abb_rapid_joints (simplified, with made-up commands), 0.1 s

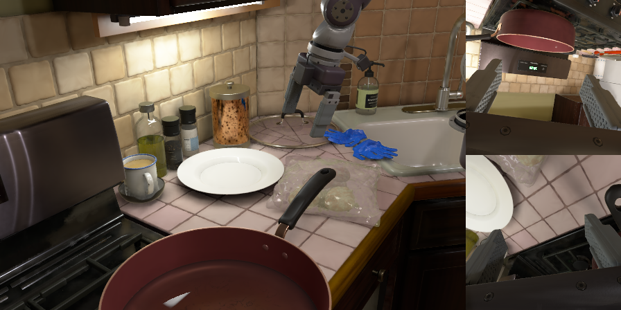R joints 61 -4 27 118 -7 24 -32, 213 -492 249, 8 -26 -96, 41 89 -20, 94. L joints -8 12 37 124 -57 -60 5, 399 -19 230, 44 -78 -44, 88 48 2, 94. Torso joints 849. Camera 943 -64 542, -70 -59 -40, -64 77 -3
T_ROB_R: MoveAbsJ [61.5,-4.5,26.6,118.2,-6.7,24.4,-32.0], v10, fine, tool0;
T_ROB_R: g_MoveTo 94.0;
T_ROB_L: MoveAbsJ [-7.6,11.7,36.9,124.1,-56.5,-59.7,5.5], v10, fine, tool0;
T_ROB_L: g_MoveTo 94.0;
Set_torso [849.2];

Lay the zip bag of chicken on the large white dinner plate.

T_ROB_R: MoveAbsJ [69.9,-6.9,28.0,123.9,-12.5,16.0,-26.7], v400, fine, tool0;
T_ROB_L: MoveAbsJ [-7.6,11.1,39.2,122.6,-56.3,-59.8,5.3], v100, fine, tool0;
Set_torso [853.3];
